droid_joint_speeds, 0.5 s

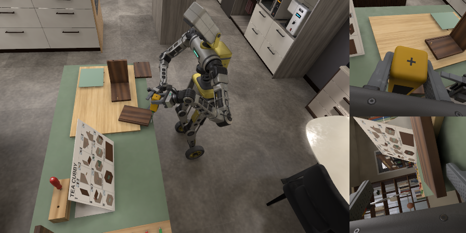R joints 39 16 -83 91 -53 -31 7, 476 126 930, 73 68 -7, -5 -5 -100, 110. L joints 18 64 11 114 -90 66 -12, 483 320 1178, 73 -50 -47, -57 -82 0, 42. Torso joints 466. Base. Camera 709 1097 2019, -27 -58 -77, -95 30 11

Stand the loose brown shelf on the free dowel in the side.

[0.04, -0.16, 0.04, -0.24, -0.03, 0.09, 0.06, 0.00, 0.00, 0.00, 0.00, 0.00, 0.00, 0.00, 0.00, 0.71, 0.000, 0.000, 0.000, 0.000]
